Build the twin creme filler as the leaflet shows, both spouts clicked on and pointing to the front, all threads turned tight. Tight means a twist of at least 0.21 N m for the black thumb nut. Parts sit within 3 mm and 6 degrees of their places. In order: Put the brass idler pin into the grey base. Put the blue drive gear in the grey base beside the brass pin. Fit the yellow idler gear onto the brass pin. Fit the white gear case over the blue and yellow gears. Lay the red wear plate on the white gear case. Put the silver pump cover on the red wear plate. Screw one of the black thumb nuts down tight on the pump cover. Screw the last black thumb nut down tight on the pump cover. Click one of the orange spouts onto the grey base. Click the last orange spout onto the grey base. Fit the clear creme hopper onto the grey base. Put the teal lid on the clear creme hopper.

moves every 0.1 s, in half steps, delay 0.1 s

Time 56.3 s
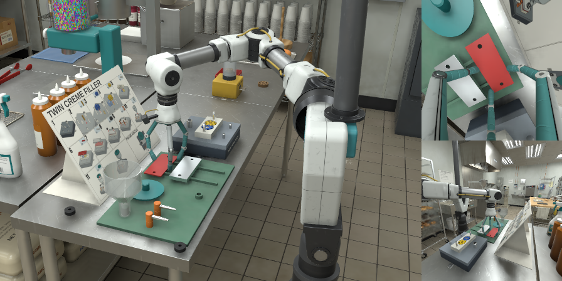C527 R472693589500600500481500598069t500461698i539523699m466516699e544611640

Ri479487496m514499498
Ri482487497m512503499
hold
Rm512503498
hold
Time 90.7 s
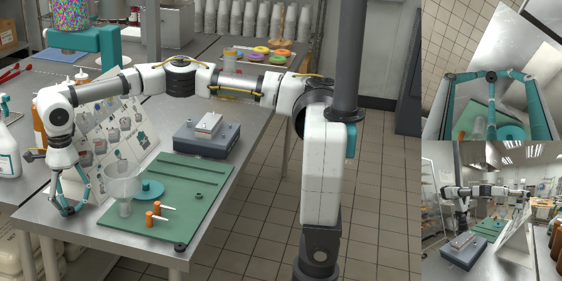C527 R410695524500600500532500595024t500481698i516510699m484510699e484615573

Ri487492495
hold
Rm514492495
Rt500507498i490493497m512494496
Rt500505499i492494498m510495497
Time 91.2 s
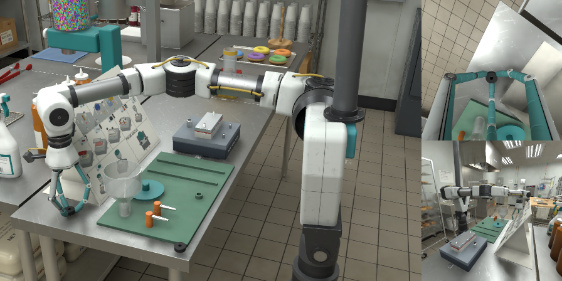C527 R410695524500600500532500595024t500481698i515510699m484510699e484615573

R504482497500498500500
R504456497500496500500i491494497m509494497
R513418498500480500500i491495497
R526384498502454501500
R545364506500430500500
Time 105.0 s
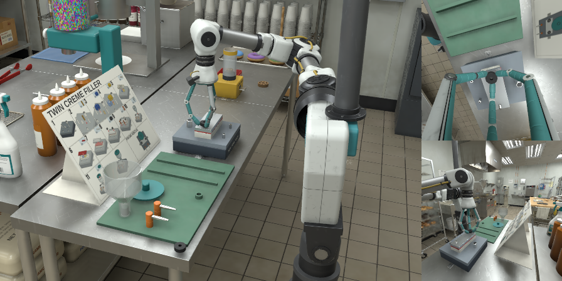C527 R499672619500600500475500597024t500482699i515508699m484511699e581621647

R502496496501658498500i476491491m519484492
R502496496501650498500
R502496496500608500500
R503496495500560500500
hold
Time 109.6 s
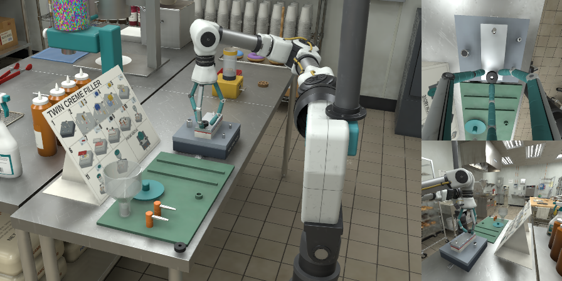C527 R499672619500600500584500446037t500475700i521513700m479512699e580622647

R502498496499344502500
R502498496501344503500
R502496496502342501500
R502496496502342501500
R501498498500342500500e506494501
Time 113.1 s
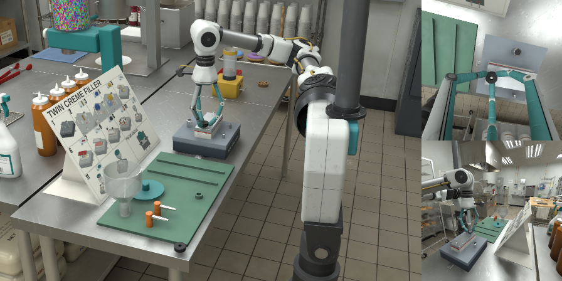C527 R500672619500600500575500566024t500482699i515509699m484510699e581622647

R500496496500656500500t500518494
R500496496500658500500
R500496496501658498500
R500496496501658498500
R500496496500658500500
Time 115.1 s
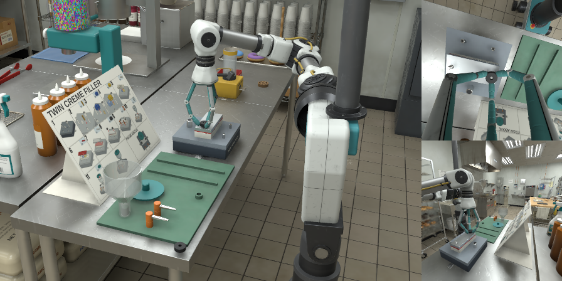C527 R500672619500600499428500431024t500481699i515509699m484509699e581622647

R499496497500560500500t500499500i501500500m499500500
R501496498500524500500t500499500i501501500m499501500
R502498496t500499500i501502500m498501500
R502498496t500499500i501502500m498501500
Rt500497500i503502500m496502500
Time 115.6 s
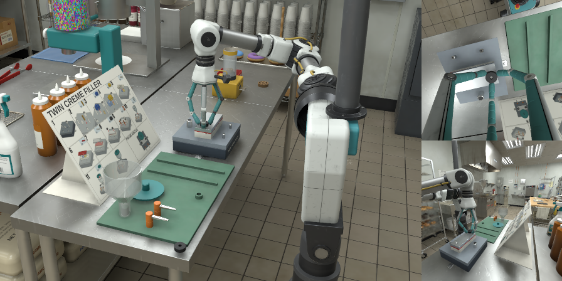C527 R499672619500600499412500452030t500478700i518510699m482511699e581622647

Rt500496500i504502500
Rt500498500
hold
R502498496500492500500
R502498496500452500500
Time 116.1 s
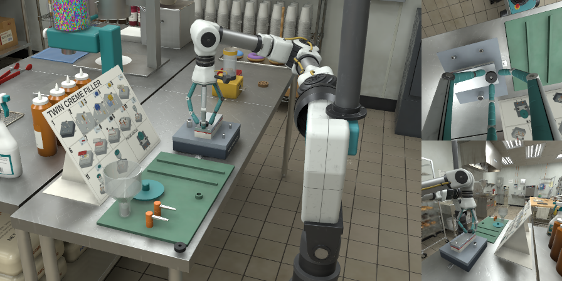C527 R499672619500600499413500451037t500475700i522512700m479512700e581622647

R502498496502404501500
R502496496502368501500
R502496496502352501500
R501496498500346500500
R501496498500344500500
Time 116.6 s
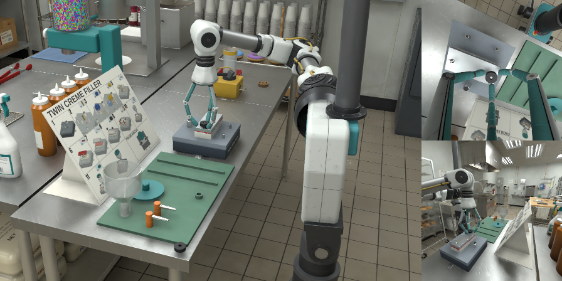C527 R499672619500600500477500403037t500475700i522512700m479512700e581622647

R501498498500344500500
R502498496500344500500
R502498496500344500500
R502496496499344502500
R501496498499344502500
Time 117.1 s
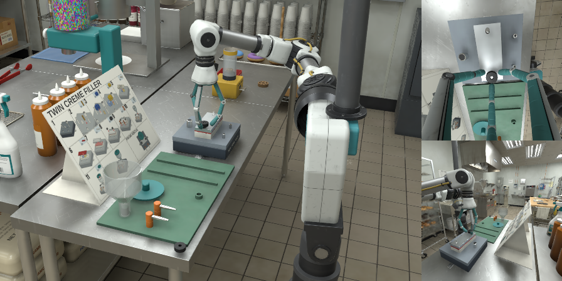C527 R499672619500600500576500435037t500475700i522512700m479512700e580623647

R501496498499344502500
R502498496502344501500
R502498496502344501500
R502498496500344500500
R501496498500346500500
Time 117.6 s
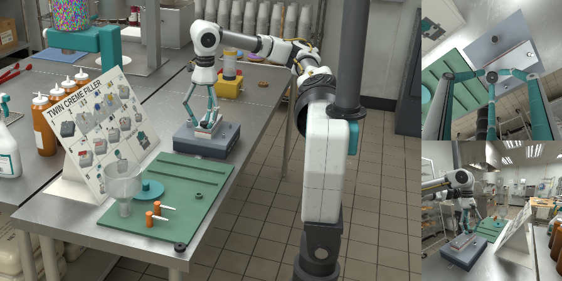C527 R499672619500600500592500538037t500475700i522512700m479512700e580623647

R501496498500346500500
R501498498499344502500
R502498496499344502500e512488502
R502498496499344502500
R502496496500344500500
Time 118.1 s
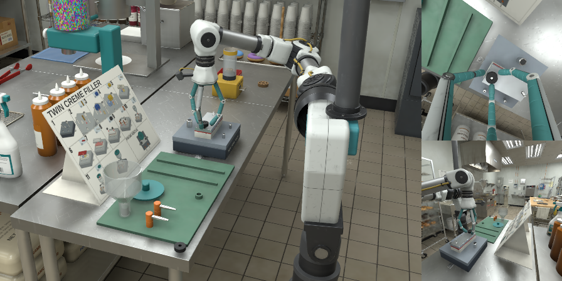C527 R499672619500600500509500600037t500475700i522512700m479512700e581622647

R502496496500352500500t500503500i498499500m502499500
R502498496500392500500t500506500i496498500m504497500
Rm504497500
Rt500506500i496498500m504497500
Rt500501500i496497500m501500500
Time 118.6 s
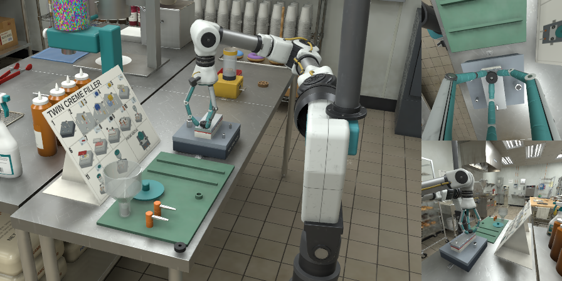C527 R500672619500600500444500583028t500481700i518510700m481510700e581622647

Ri496497500
Rt500506498i495497498m507496498
Rt500513496i488493495m516492495
R501498498500506500500t500515495i485491494m518490494
R501496498500542500500
R501496498500584500500i484492494m518490493
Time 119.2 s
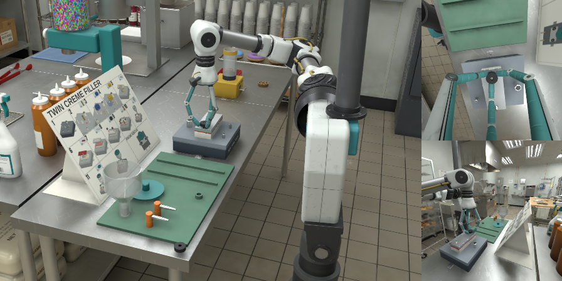C527 R500672619500600499448501585024t500483699i516509699m483510700e581622647

R501496498500616500500
R499496497500630500500t500514495i482492493m516488493
R499496497500636500500t500515495
R501496498501638498500i481492493m517487493
R502496496501638498500
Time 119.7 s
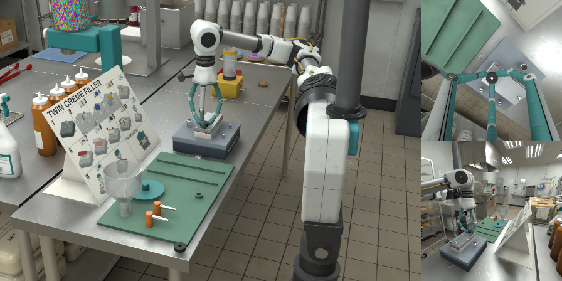C527 R499672619500600499532501595024t500483699i516509699m483510699e581622647

R502496496501638498500t500515495i481491493m518487492
R502496496502638501500t500516495i481490493m519487492
R502496496502638501500i480490492m519486492
R502496496500636500500
R502496496500630500500t500517495i479490492
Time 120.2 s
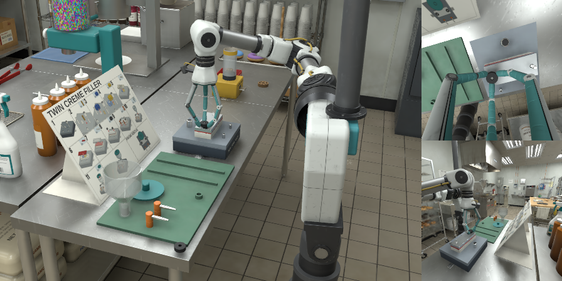C527 R499673619500600500596500527024t500483699i516509699m484510699e581623647

R502496496500594500500m520485491
R503496495500554500500t500518494i477489491m521484491
Re505488498
hold
hold
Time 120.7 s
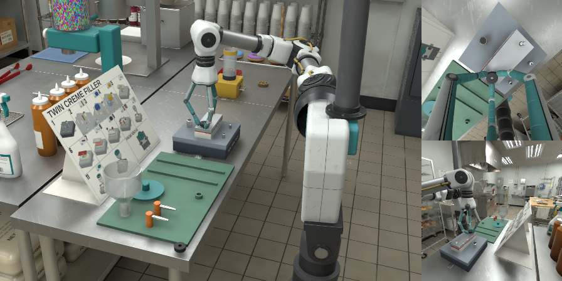C527 R499673619500600500599500485023t500483699i516509699m484510699e581622647

hold
hold
hold
R502496496500520500500t500521493i473487489m524482489
R502496496500540500500t500522492i472486488m525481488
R502496496500558500500
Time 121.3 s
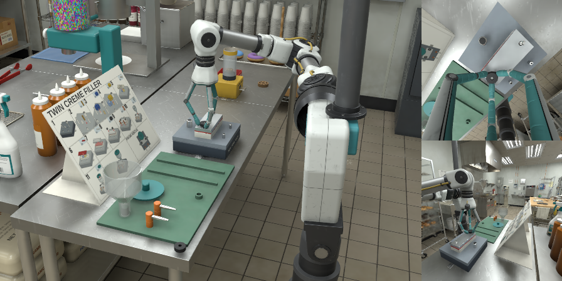C527 R499673619500600500598500480023t500483699i516509699m484509699e581622647

R501496494500564500500
R501496494500566500500
R501496494500568500500m525481488
R501496494500568500500
R501496494500568500500
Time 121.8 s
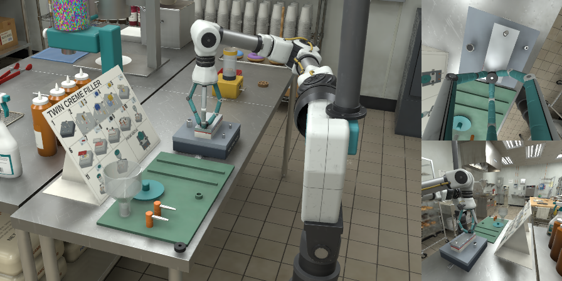C527 R499673619500600500579500439023t500483699i516509699m484509699e581622647

R500496496500568500500i471487488
R500496496500568500500
R500496496500568500500
R500496496500566500500i470488487m523479488
R500496496500566500500
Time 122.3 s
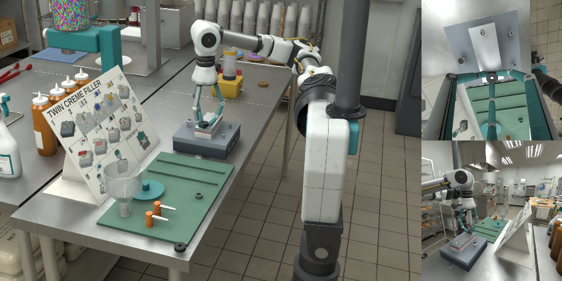C527 R499673619500600500543500410023t500483699i517508699m485510699e581622647

R500496496500568500500
R500496496500568500500
R500496496500568500500i469490487m522478488
R500496496500568500500
R500496496500568500500i468492487m521477488
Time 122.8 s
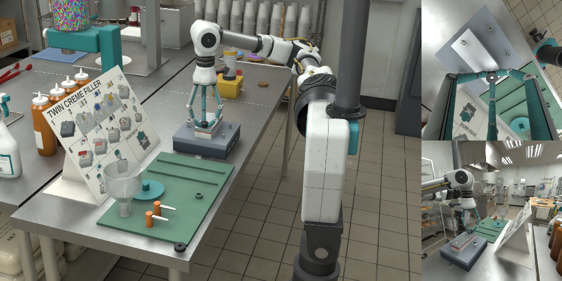C527 R499673619500600500497500400023t500483699i518507699m486510699e581622647

R501496494500570500500
R501496494500568500500i467495487m519475488
R501496494500556500500
R501496494500540500500i466497487m518473488
R500496496498530499500
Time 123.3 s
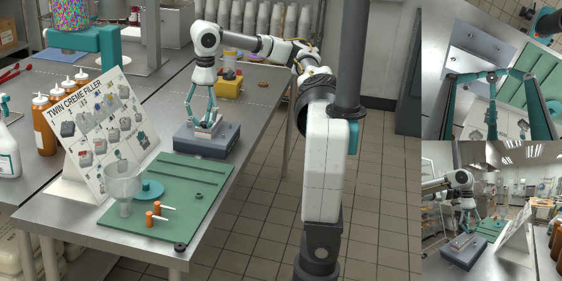C527 R500673619500600500455500411023t500483699i518505699m486511699e580623647

R502496496500492500500t501522492i465498487m517472488
hold
Rt501522492i465499487m517471488
hold
hold
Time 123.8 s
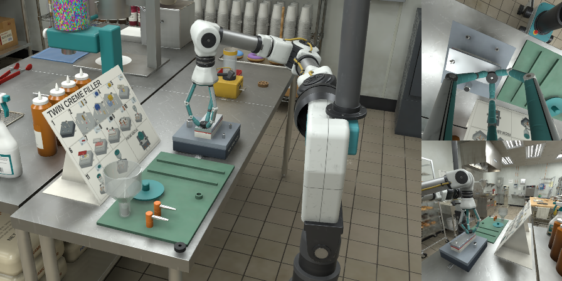C527 R500673619500600500456500410023t500483699i516508699m484509699e581622647

Rt500512496i482496494m512487494
Rt500501500i498499500m502499500
Rt500499500i501500500m500501500
Rt500499500i501501500m499500500
Rt500499500i501502500m498500500
Rt500498500m497500500
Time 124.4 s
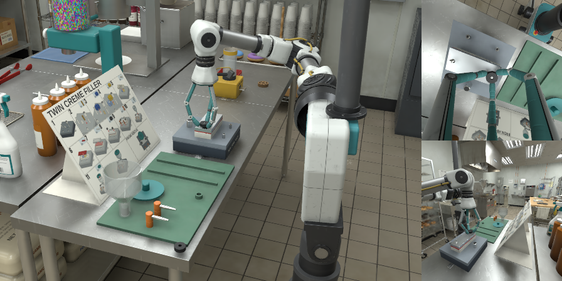C527 R500672619500600500456500410028t500480699i519508699m483511699e580622647

Rt500495500i503503500m495502500
Rt500495500
Rt500497500i502503500m498501500
hold
hold
hold
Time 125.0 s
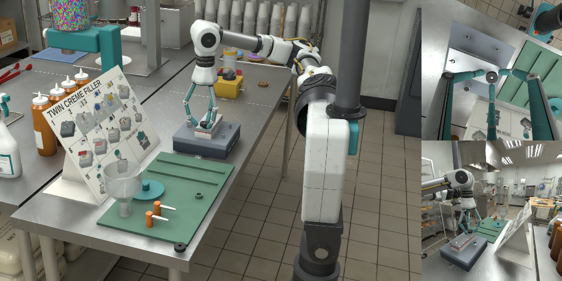C527 R500673619500600500456500410038t500475700i522512699m478513699e581622647

R501470494500498500500
R499446481500494500500t500498500i502501500m498501500
R496446436500482500500
R492466389502468501500
R489494348500456500500e401532489
R487508331500450500500e392516485
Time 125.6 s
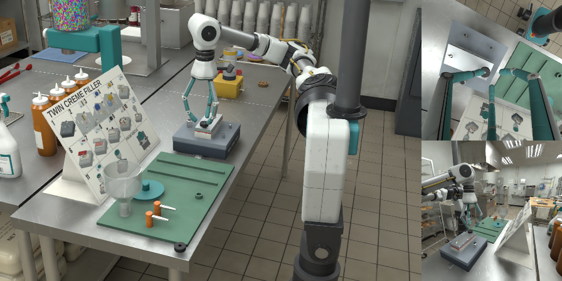C527 R498666609500600500466500406042t500473700i524513699m476514699e569626646

R486518324500448500500e386494479
R487522322500448500500e379476471
R489524323500448500500e372468460
R489524323498448499500e367468451
R488522325498448499500e362468436
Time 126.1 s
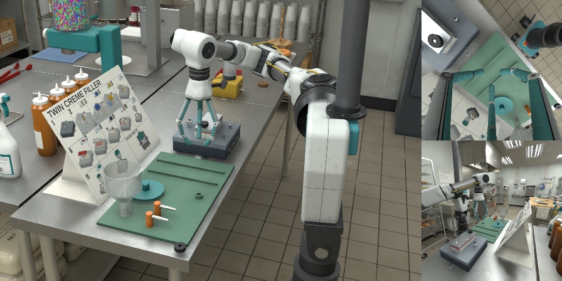C527 R495670573500600501502501400042t500473700i524513699m476514699e541623639

R488524325498448499500e357478420
R488524325498448499500e354492400
R488524325498448499500e359502387
R489524323497448501500
R489524323499448502500
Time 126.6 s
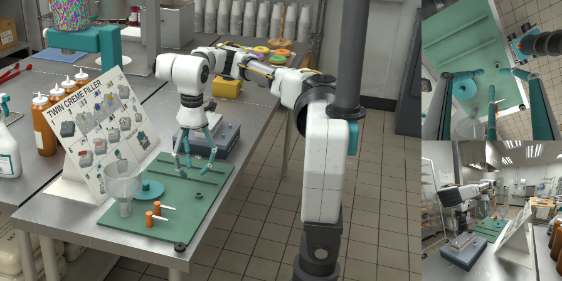C527 R492675538501600501538501408042t500473700i524513699m476514699e509620618

R489524323499450502500
R488524325499450502500
R489524328498450499500
R489526337498452499500
R494534374497462501500
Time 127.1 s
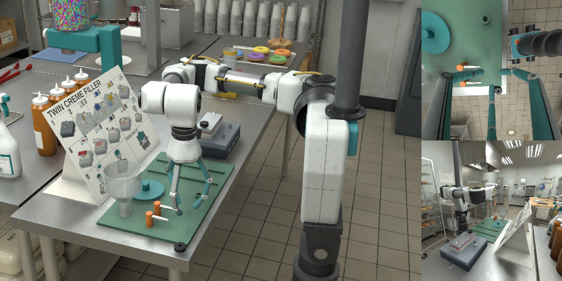C527 R488681503501600501568500427042t500473700i524513699m476514699e488622586

R496540416499476502500
R500534459499488502500
R501522485
hold
R503504499
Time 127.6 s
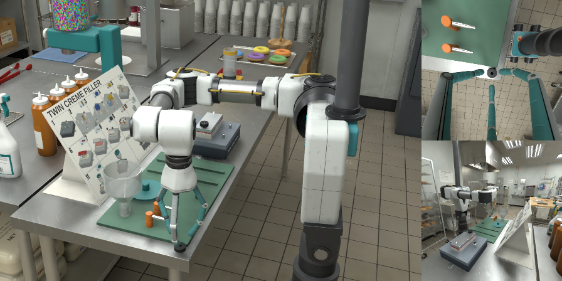C527 R487687489500600501578500438042t500473700i524513699m476514699e485625576

hold
R502500496
hold
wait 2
R502514496499504502500
R500530496499506502500
